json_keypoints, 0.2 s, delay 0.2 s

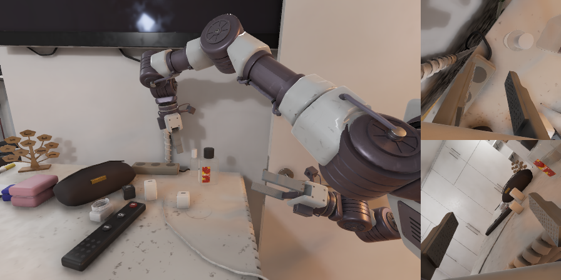R 270 315 84, 11 96 25, 78 7 -63, 104. L 479 573 93, 14 -17 -98, -91 -40 -6, 42. Camera -218 417 320, 96 6 -26, 7 -100 2
{"right": {"points": [257.2, 199.6, 54.9, 221.9, 310.6, 123.3, 318.0, 319.8, 45.5]}, "left": {"points": [462.7, 592.8, 209.7, 450.7, 560.2, 90.7, 507.3, 585.2, 94.3]}}

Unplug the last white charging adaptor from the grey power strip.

{"right": {"points": [256.9, 199.4, 55.1, 221.5, 310.5, 123.2, 317.6, 319.6, 45.5]}, "left": {"points": [445.7, 561.3, 234.0, 453.8, 510.8, 121.1, 499.9, 552.1, 122.9]}}
